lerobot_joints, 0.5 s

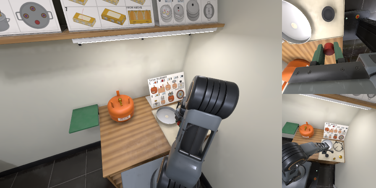R joints 42 18 125 0 36 46, 330 -241 198, 0 0 -100, -100 -4 0, 29. Torso joints 565. Base. Camera 20 141 821, 72 -23 -66, -31 -95 0
{"j1.pos": 41.7, "j2.pos": 18.3, "j3.pos": 125.2, "j4.pos": -0.1, "j5.pos": 36.3, "j6.pos": 46.0, "grip.pos": 31, "t1.pos": 565.2, "forward.pos": 0.0, "left.pos": 0.0, "turn_left.pos": 0.0}

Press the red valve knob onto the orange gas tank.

{"j1.pos": 41.7, "j2.pos": 19.3, "j3.pos": 125.3, "j4.pos": -0.1, "j5.pos": 35.3, "j6.pos": 46.0, "grip.pos": 18, "t1.pos": 586.0, "forward.pos": 0.2, "left.pos": 0.0, "turn_left.pos": 0.0}
